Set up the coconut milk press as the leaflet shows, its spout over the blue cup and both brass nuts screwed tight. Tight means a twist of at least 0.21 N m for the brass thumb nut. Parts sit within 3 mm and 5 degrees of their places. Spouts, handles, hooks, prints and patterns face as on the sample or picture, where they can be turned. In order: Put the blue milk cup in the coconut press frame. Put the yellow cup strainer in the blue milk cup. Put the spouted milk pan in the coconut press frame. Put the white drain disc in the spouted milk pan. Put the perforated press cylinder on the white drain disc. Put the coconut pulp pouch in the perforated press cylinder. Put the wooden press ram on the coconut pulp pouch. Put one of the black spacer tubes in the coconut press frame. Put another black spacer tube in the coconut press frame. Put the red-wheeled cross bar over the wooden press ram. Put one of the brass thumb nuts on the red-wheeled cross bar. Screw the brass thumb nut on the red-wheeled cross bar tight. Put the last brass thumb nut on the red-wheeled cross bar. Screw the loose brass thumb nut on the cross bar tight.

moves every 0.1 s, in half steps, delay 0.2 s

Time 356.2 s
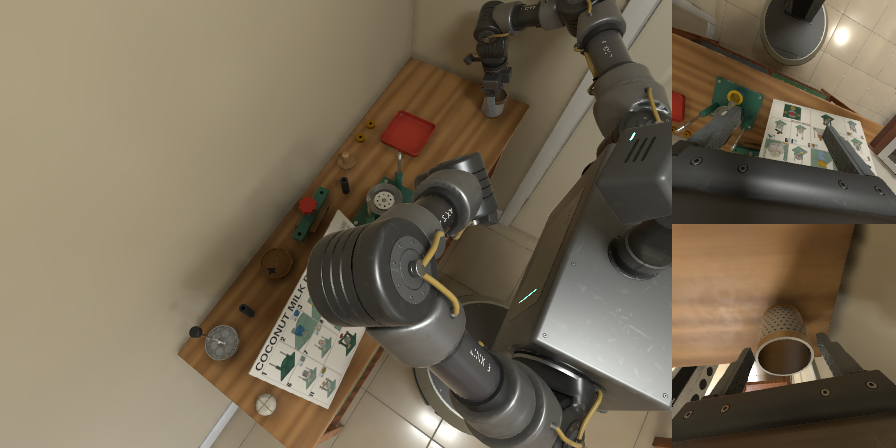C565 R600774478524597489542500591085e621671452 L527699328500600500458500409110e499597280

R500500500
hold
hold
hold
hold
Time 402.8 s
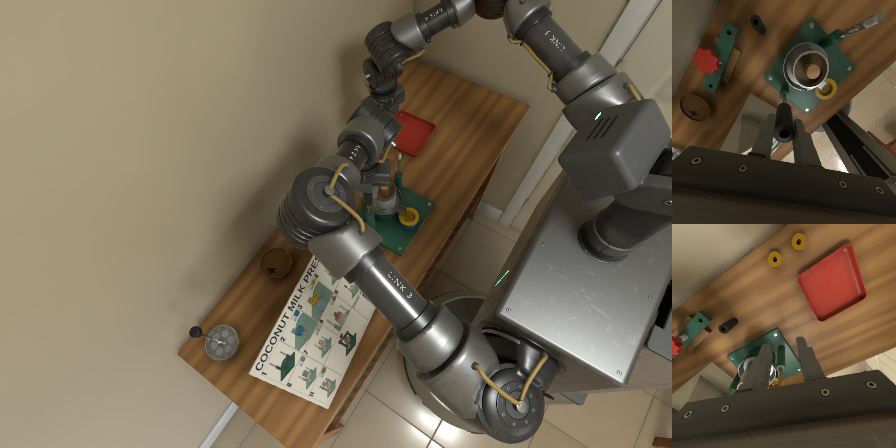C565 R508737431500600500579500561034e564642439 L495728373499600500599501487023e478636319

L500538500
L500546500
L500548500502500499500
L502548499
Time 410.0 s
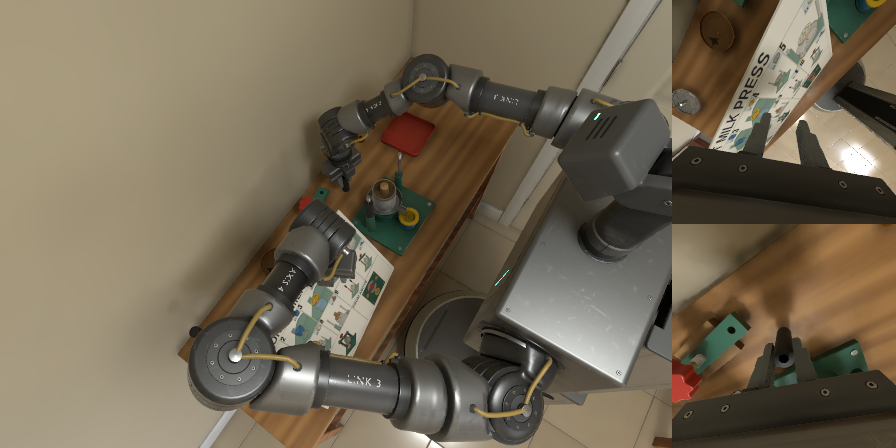C565 R478769408500600500579500561023e534668414 L475718317500600500599500487035e454627263

R557406481
R560406484
R563410488
R567410493
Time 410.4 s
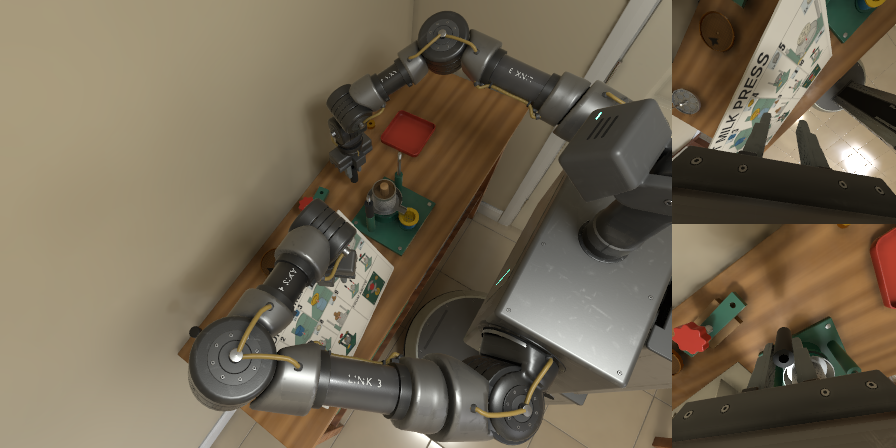C565 R488750405499600500579501561023e543653424 L475718317500600500599500487035e454628263

R571412497e557430533
R571414500e559422526
R572416502e562426524
R571422503e562436521
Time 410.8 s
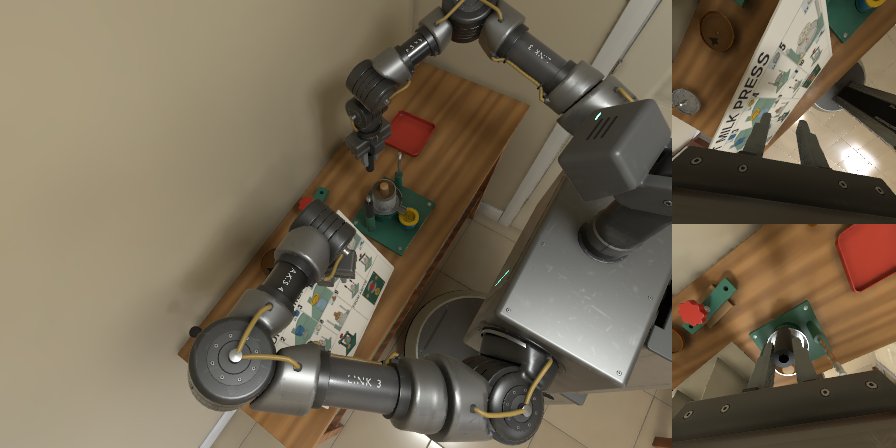C565 R501733404499600500579501561023e554640431 L475718317500600500599500487035e454628263

R564438504e557444515
R552456503e548450507
R535484501e528472505
R520506502
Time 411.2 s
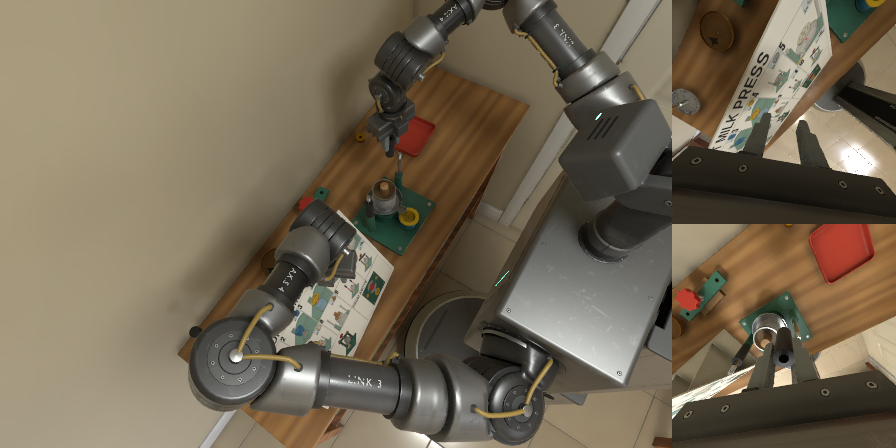C565 R514719405499600500579501561023e565628434 L475718317500600500599500487035e454628263

hold
hold
R500500500
hold
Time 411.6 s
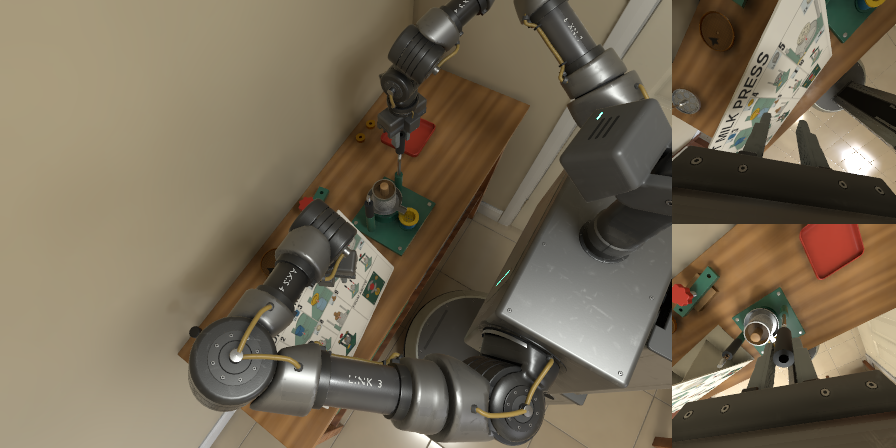C565 R517719405500600500579500561023e567628435 L475718317500600500599500487035e454627263

hold
hold
hold
R500504500
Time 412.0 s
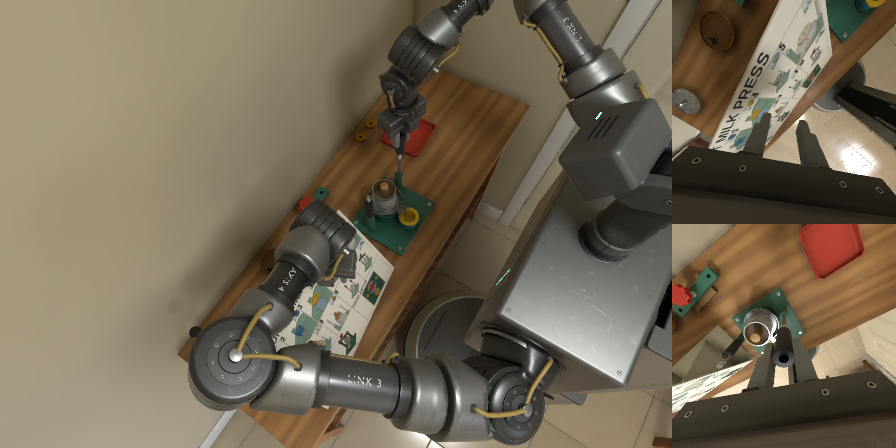C565 R517719405500600500579500561023e567628435 L475718317500600500599500487035e454627263

R500510497
R500512497
R502512499
R500512500
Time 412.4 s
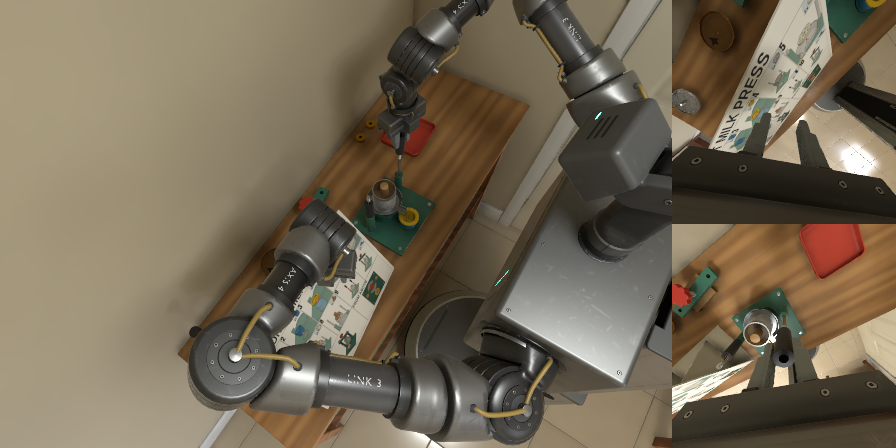C565 R517720405500600500579500561023e566628435 L475718317500600500599500487035e454627263

R500512500
R500512500
R500510500
R502512499
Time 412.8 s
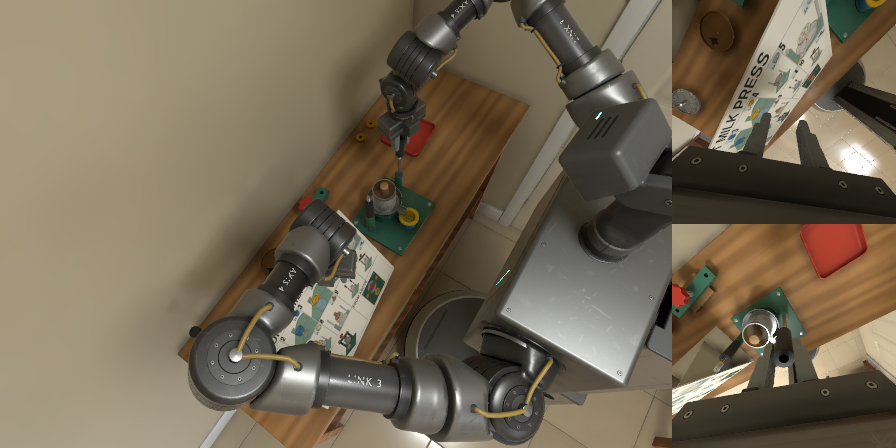C565 R517722404500600499579500561023e565630435 L475718317500600500599500487035e454627263

R502512499
R500512500
R500510500
R500510500
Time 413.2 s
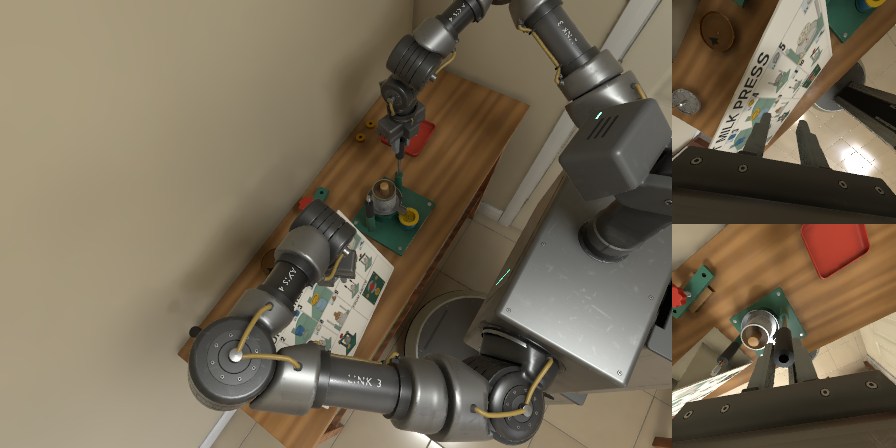C565 R517724404500600500579500561023e565631436 L475718317500600500599500487035e454627263

R500512500
R500512500
R500510500
R502506499
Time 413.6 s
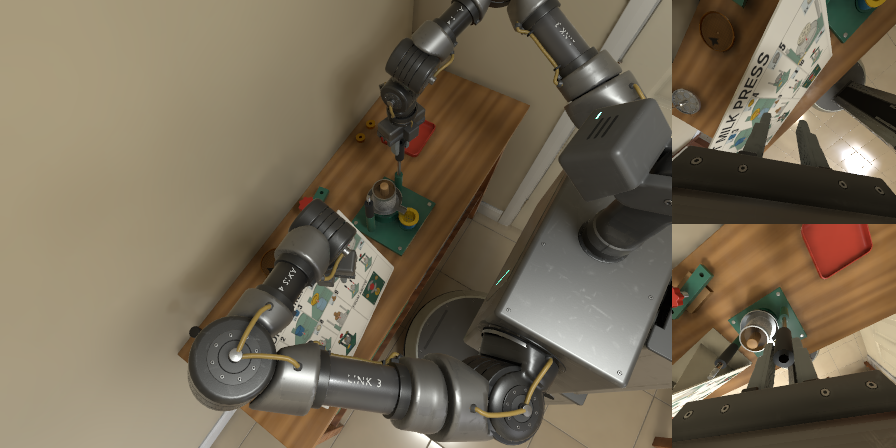C565 R517727405500600500579500561023e564633436 L475718317500600500599500487035e454627263

hold
hold
R500500500
hold
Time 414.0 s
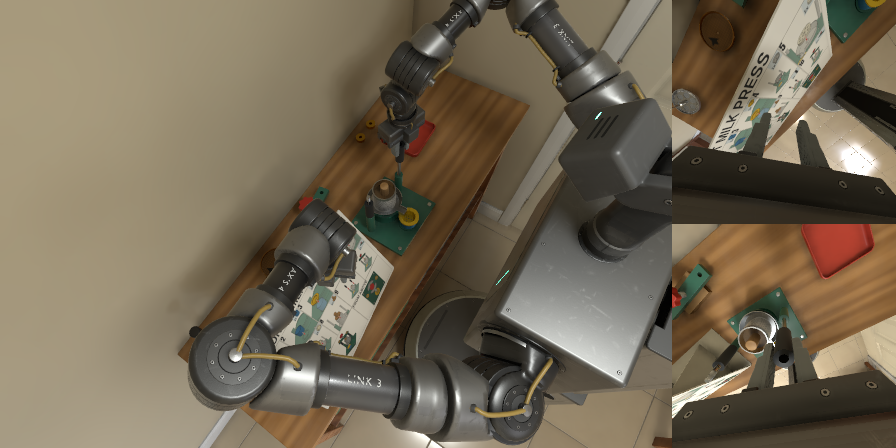C565 R517728404500600500579500561023e564634436 L475718317500600500599500487035e454627263

R500506500
R500518500
R500532500
R500542500501502502500
R500548500
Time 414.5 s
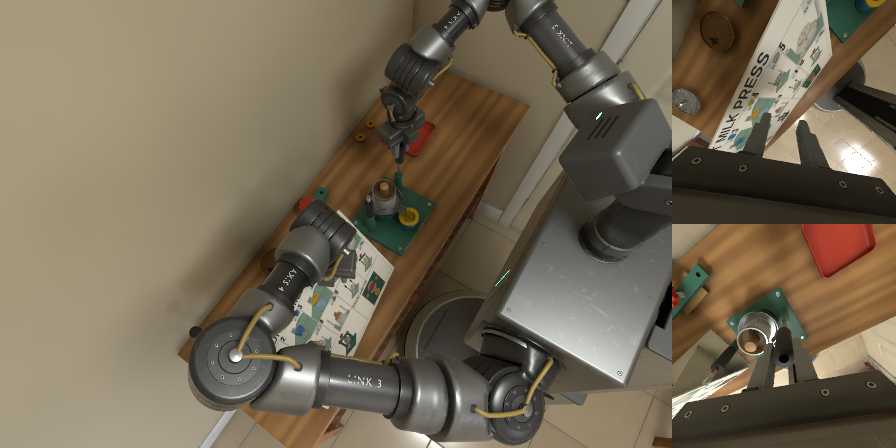C565 R517731404500600500579500561023e563636436 L475718317500600500599500487035e454627263

R500550500e486528499
R500548500
R500546500
R502540499
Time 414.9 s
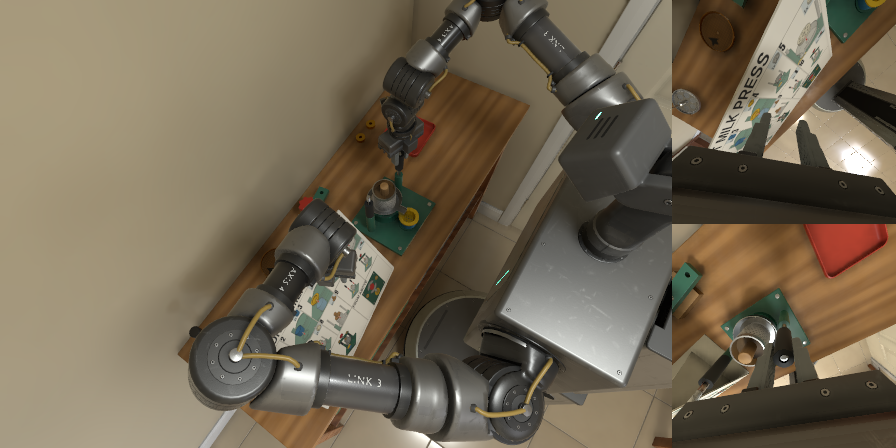C565 R517741405500600500580500560023e560642437 L475718317500600500599500487035e454628263

R502530499
R500520500
hold
R500504500500500500512
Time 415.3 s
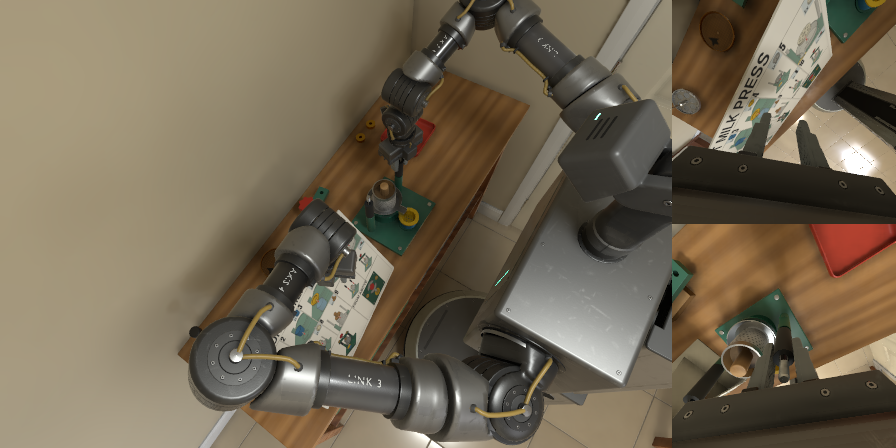C565 R517748405499600500580500560023e559647437 L475718317500600500599500487035e454628263

hold
hold
hold
hold
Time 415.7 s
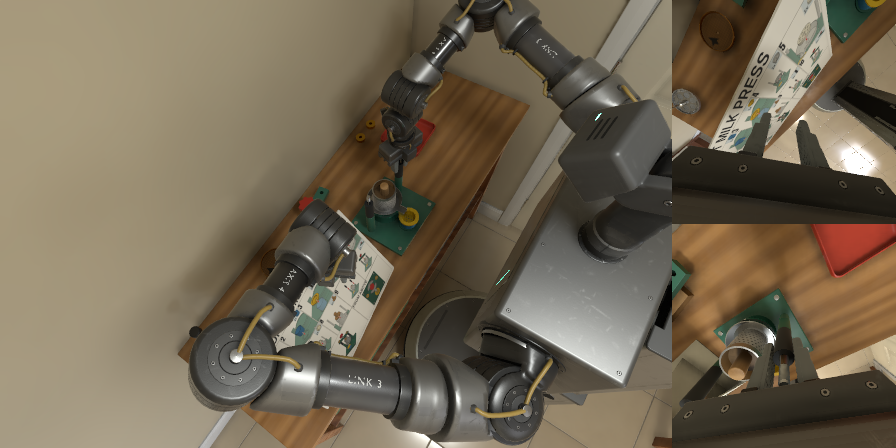C565 R517748404499600500580500561035e559648437 L475718317500600500599500487035e454628263

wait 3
R500484500
R500462500500498500539
R496436498504494502500
R485420494507488505500
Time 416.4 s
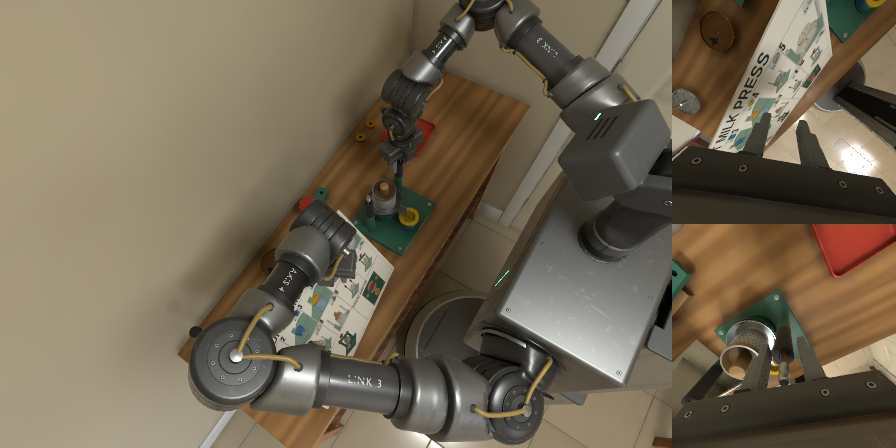C565 R517745405499600500579500561035e560646437 L475718317500600500599500487035e454628263

R460422490511482509500
R432436482512478511500
R404462476513474512500e445468442
R387486472514472514500
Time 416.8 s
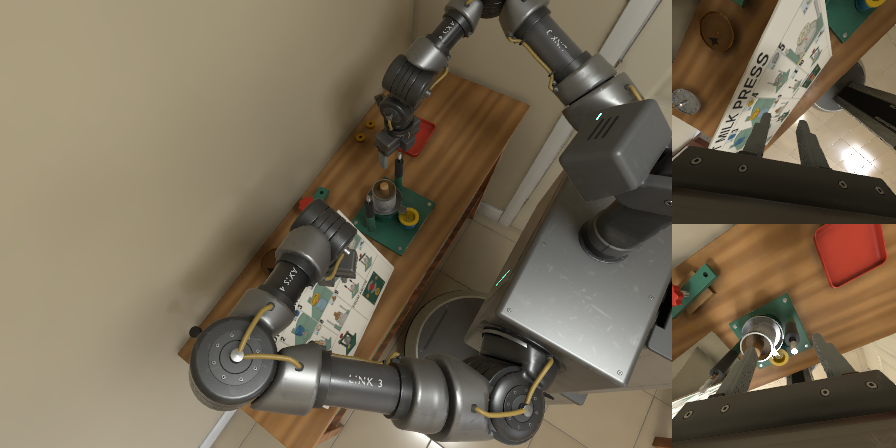C565 R510731403494600506572501569074e558635432 L476718317500600500599500487035e454628263

R383510471513474515500
R383526468511474517500
R386538468513472518500
R391546467511472519500
